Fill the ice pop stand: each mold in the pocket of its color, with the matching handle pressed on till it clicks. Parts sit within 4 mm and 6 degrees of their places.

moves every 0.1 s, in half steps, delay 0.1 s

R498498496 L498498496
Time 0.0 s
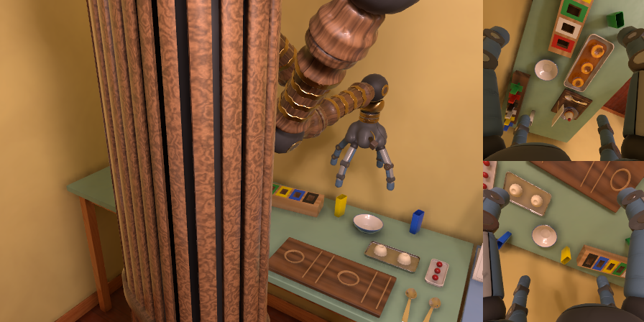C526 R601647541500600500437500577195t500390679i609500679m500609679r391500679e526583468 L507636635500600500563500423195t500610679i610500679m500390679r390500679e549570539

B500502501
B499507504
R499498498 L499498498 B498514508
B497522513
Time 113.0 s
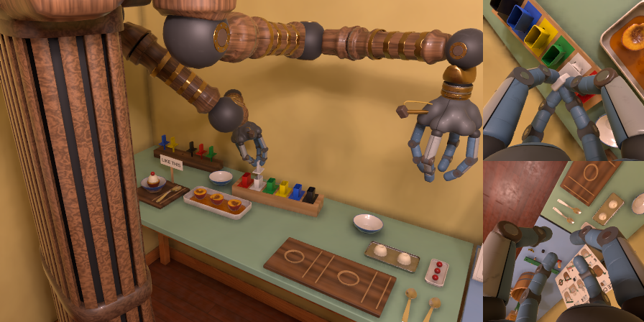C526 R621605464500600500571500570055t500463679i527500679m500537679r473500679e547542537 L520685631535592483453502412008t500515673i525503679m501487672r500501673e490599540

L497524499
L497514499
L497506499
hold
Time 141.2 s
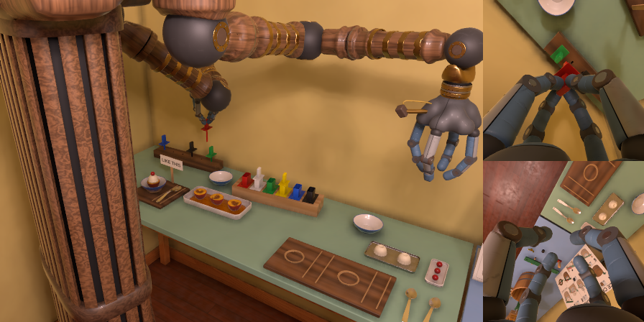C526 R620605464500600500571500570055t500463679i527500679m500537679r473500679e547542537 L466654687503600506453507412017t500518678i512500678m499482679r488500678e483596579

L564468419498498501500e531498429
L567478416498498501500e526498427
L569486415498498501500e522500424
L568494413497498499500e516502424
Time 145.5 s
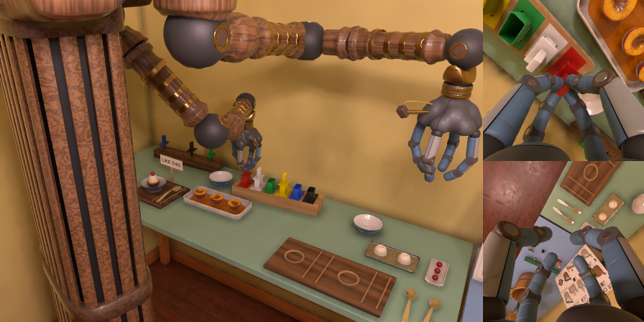C526 R621605463500600500571500570055t500463679i527500679m500537679r473500679e547542537 L509688635503600504458505410016t500518677i512500678m499482678r488500678e480609532

hold
Lt500488492i475500482m500526483r525500482
Lt500511499i509500501m500492500r491500501
Lt500512498
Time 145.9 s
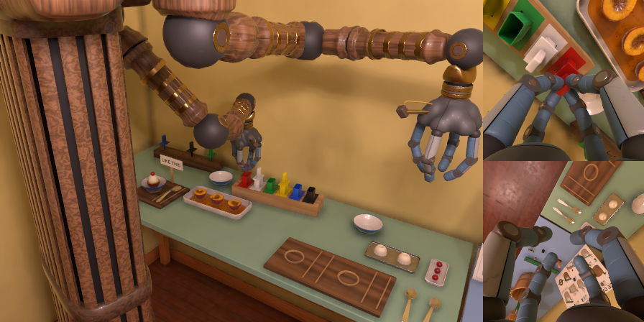C526 R621605463500600500571500570055t500463679i527500679m500537679r473500679e547542537 L510688635503600504458505410020t500521677i514501678m499481678r487501678e480609532

Lt500513499i509498501m500491500r491498501
Lt500503501i507499500m500494501r493499500
Lt500496502i501500500m500499501r498500500
Lt500494503m500502501r501501501
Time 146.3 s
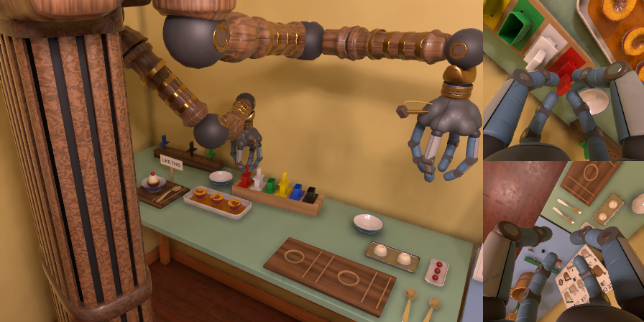C526 R621605463500600500571500570055t500463679i527500679m500537679r473500679e547542537 L509688635503600504458505410037t500529677i522499678m499473678r478499678e480609532

Lt500496502i498501501
Li498501500
Lt500499500
Li499500500m501500500r501500500
hold
L497494499
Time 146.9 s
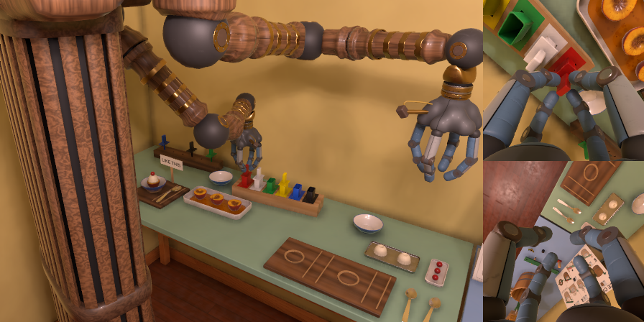C526 R621605463500600500571500570055t500463679i527500679m500537679r473500679e547542537 L509688635503600504458505410030t500525679i520500679m500475679r480500679e480609532

L498478501e512488502
L495460504e517484504
L478454520e514488518
L460458540e511494537
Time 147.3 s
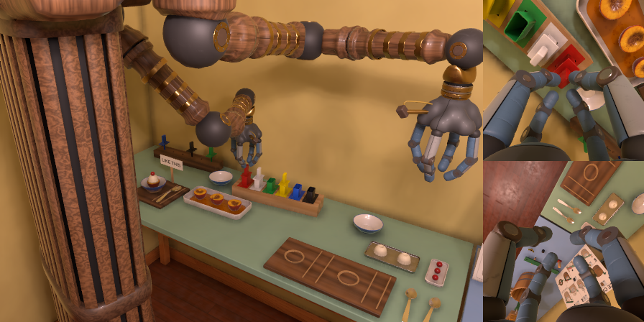C526 R621605463500600500571500570055t500463679i527500679m500537679r473500679e547542537 L508681637503600504457505410030t500525679i520500679m500475679r480500679e482607532

L446470557498502501500e508496555
L435478568e502498568
L430486572498502501500e499500572
L430490572e496500575
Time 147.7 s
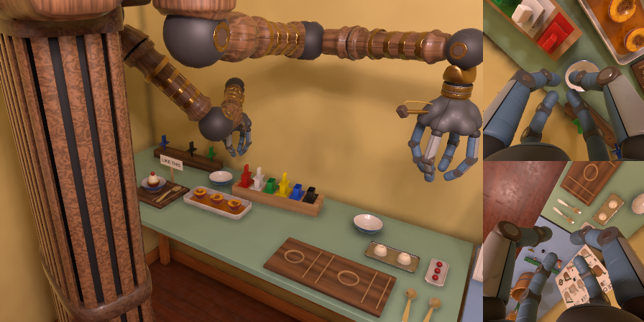C526 R621605464500600500571500570055t500463679i527500679m500537679r473500679e547542537 L495676651503600503456503410030t500525679i520500679m500475679r480500679e482606545

L430492572501502502500e494498574
L430494572501502502500
L431496570500502500500
L431498570500502500500
